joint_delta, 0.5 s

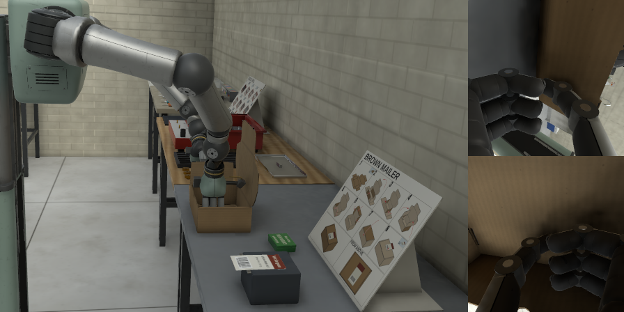R joints 80 21 -119 88 -41 -2 -114, 497 -29 821, 1 29 -96, -1 -96 -29, 0, tips 0 1 145, 23 11 108, 0 11 108, -23 11 108. L joints 71 54 -116 81 -15 45 -139, 501 192 875, -1 -85 -53, 1 -53 85, 0, tips 0 0 145, 23 -11 108, 0 -11 108, -23 -11 108. Torso joints 829. Base. Camera 253 -1653 1415, 18 95 -24, 98 -17 5

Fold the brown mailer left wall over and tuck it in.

R487492493481506498493502t500491504i500500501m500499501r500500501 L519480506565525439544500t500500500i500500500m500499501r500500500 T498 B500500500
